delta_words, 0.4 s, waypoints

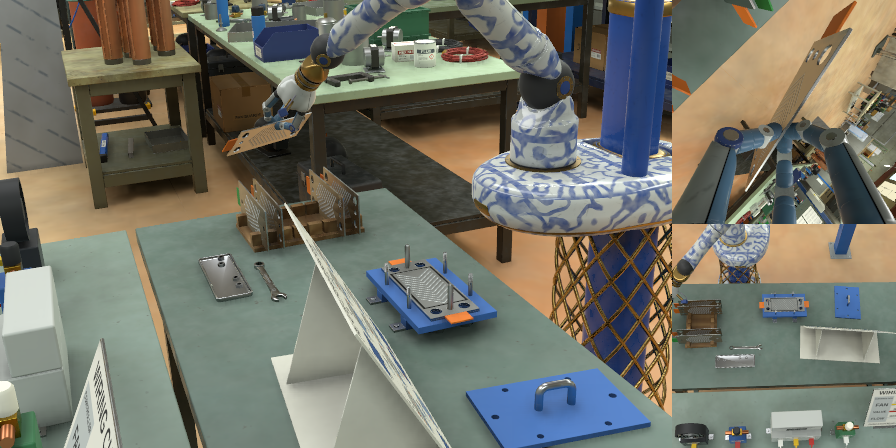R -163 497 1890, -52 71 48, -49 -71 52, 0, tips 0 -11 144, 7 3 143, -3 2 145. Base. Camera 703, -2 37 93, 100 5 0

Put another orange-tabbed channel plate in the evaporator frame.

R right 73 down 17 near 28 tipaway 7 ccw 33 tipleft 12 open 19t500519488i476488481m525484476 B500500500
